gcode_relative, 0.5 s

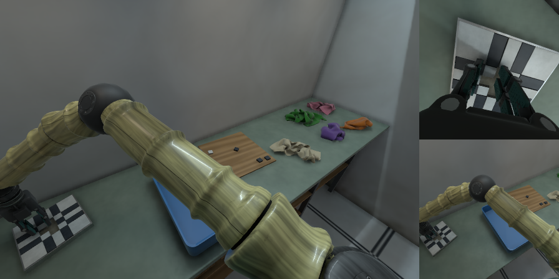R 782 279 46, 0 1 -100, 25 -97 0, 36. Base. Camera 122 -49 707, 66 -46 -60, -57 -82 0

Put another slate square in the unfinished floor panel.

G91 G1 X-2.8 Y-39.4 Z56.4 A-0.1 B0.0 C1.0 S35.6
